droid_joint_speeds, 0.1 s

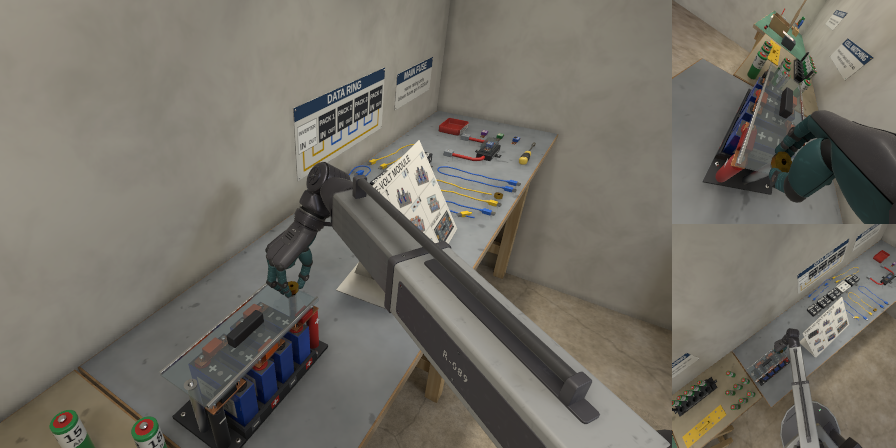R joints 32 90 185 36 -99 -101, 634 -240 152, 0 0 -100, 31 95 0, 19, tips 16 29 121, 23 62 122, 7 65 123, -8 30 75, -17 31 67. Torso joints 698. Base. Camera 177 283 762, 46 -70 -55, -83 -55 0

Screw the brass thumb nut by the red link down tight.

[0.03, 0.00, -0.106, 0.03, 0.56, 0.74, 0.95, -0.008, -0.041, 0.034, 0.002, 0.021, 0.008, 0.002, 0.018, 0.014, 0.001, -0.004, -0.011, -0.001, -0.004, -0.014, 0.000, 0.000, 0.000, 0.00]
